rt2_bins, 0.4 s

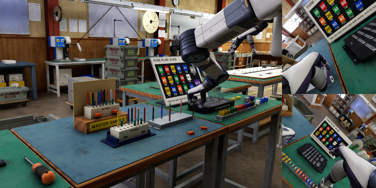R 356 -471 322, 0 0 -100, 100 0 0, 96, tips 15 -12 123, 21 106 124, 4 106 125, -13 107 122, -28 104 102. L 488 -195 51, 8 -3 -100, -99 12 -8, 0, tips 18 -37 106, 19 -54 108, 6 -45 65, -10 -42 58, -21 -41 52. Base. Camera -24 963 372, 58 -79 -20, -80 -59 2

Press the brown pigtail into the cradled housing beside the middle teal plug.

0 128 128 128 128 128 128 0 128 128 128 128 128 128 128 128 128 128 128 128 128 128 128 128 131 129 132 127 128 255 127 129 129 128 128 128 128 129 130 128 128 130 127 128 129 128 128 128
